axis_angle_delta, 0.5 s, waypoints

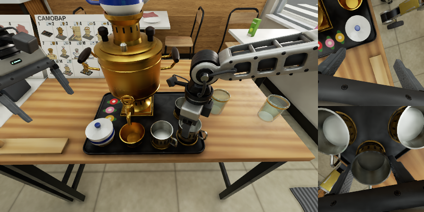R 390 -100 71, 0 0 -100, 88 -48 -1, 70. L 369 276 196, -13 -22 -97, -87 49 0, 100. Base. Head 0 46. Camera 121 0 439, 69 0 -72, 0 -100 0

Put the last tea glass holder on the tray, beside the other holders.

right position: -0.1 0.0 -1.3; rotation: -0.98 -0.06 -0.16 0.4; gripper: 5.9
left position: 0.0 0.0 0.0; rotation: -0.14 -0.60 0.79 0.6
base: 0.0 0.0 0.0
